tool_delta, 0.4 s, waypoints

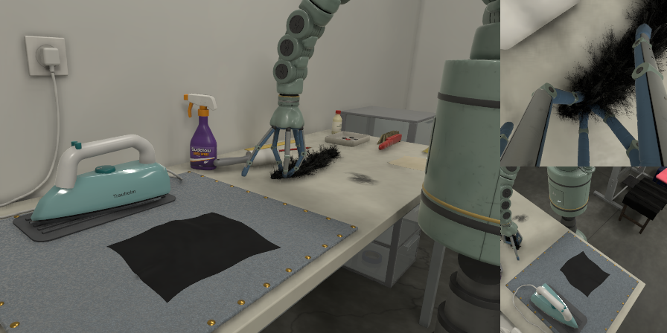R 109 319 1029, 0 100 0, 58 0 -81, 4, tips 0 -8 193, 113 -37 185, 5 7 192, -5 7 192, -115 -37 183. Camera 324, 1 28 96, 100 -3 0

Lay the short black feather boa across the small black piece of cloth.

R500501491499500502546t500544473i506498496m478469480r522469480l513504506
